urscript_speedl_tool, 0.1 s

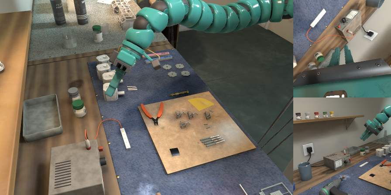R -106 439 549, -47 72 -51, 2 -57 -82, 15. Camera 620, 0 64 77, 100 0 0

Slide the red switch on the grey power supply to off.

speedl(in_tool([0.042, 0.017, 0.071, 0.17, -0.33, -0.31]), a=5)
rq_move(254)
